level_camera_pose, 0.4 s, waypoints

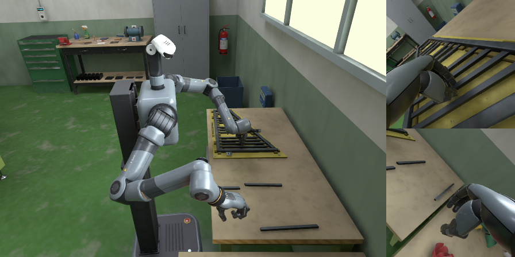R 113 733 624, 5 100 2, 96 -5 27, 41, tips 17 18 124, 26 76 125, 6 76 125, -13 41 66. L 275 881 1312, 3 100 6, -4 6 -100, 5, tips 17 -36 123, 24 -58 125, 6 -57 124, -14 -43 57. Base. Camera 909, -2 51 86, 100 4 0
R528683406505600502596495527041t500500500i500500500m500500500r500500500 L569720578503600506496506400005t500500500i500500500m500500500r500500500 B500500500

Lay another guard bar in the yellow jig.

R528683406505600502596495527042t500500499i500501500 L569720578503600506496506400004t500501500
